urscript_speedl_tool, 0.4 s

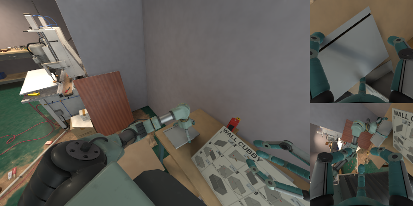R 299 304 139, -44 41 80, 14 91 -39, 50, tips 0 -33 146, 29 16 147, -28 16 146. L 227 630 471, 29 95 15, 82 -33 47, 142, tips 0 73 146, 79 -46 140, -81 -42 140. Base. Head 39 39. Camera 1510, 0 63 78, 100 0 0

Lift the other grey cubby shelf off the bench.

speedl(in_tool([0.000, 0.000, 0.000, 0.00, 0.00, 0.00]), a=5) # right
rq_move(165) # right
set_thumb([0.000, 0.000, 0.000]) # right
set_index([0.000, 0.000, 0.000]) # right
set_middle([0.000, 0.000, 0.000]) # right
speedl(in_tool([-0.023, 0.020, 0.009, -0.01, -0.02, 0.04]), a=5) # left
rq_move(5) # left
set_thumb([0.000, 0.000, 0.000]) # left
set_index([0.000, 0.000, 0.000]) # left
set_middle([0.000, 0.000, 0.000]) # left
set_base([-0.004, -0.001, 0.066])
set_head([0.00, 0.00])
